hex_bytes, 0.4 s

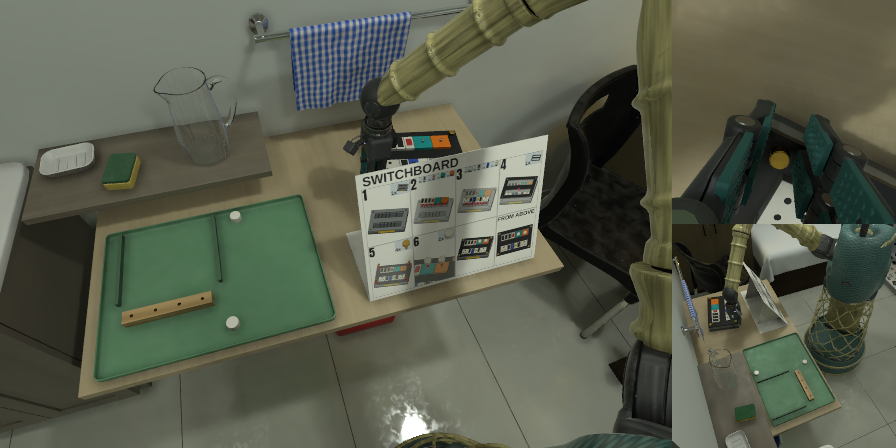R 94 731 663, 0 100 -1, -24 1 97, 26. Base. Camera 800, 0 82 57, 100 0 0

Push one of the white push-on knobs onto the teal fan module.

A1B6EE6D67E8809800A56800800800
